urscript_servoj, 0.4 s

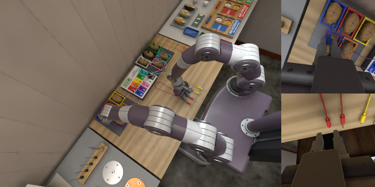R joints -21 34 28 102 18 46 10, 278 -51 75, -51 3 -86, -7 -100 0, 25. L joints 15 39 15 75 0 29 0, 606 337 178, 36 10 -93, 27 -96 0, 12. Torso joints 775. Base. Camera 247 344 1017, 30 -26 -92, -83 -54 -12
servoj([-0.3730, 0.5855, 0.4862, 1.7790, 0.3068, 0.8084, 0.1706]) # right
rq_move(187) # right
servoj([0.2646, 0.6753, 0.2586, 1.3141, 0.0008, 0.5097, 0.0065]) # left
rq_move(224) # left
set_torso([0.775])
set_base([0.000, 0.000, 0.0000])

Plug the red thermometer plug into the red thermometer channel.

servoj([-0.3732, 0.5837, 0.4872, 1.7814, 0.3076, 0.8073, 0.1698]) # right
servoj([0.2590, 0.9111, 0.1874, 1.0562, -0.0065, 0.5213, 0.0179]) # left
rq_move(254) # left
set_base([0.000, 0.000, -0.0001])
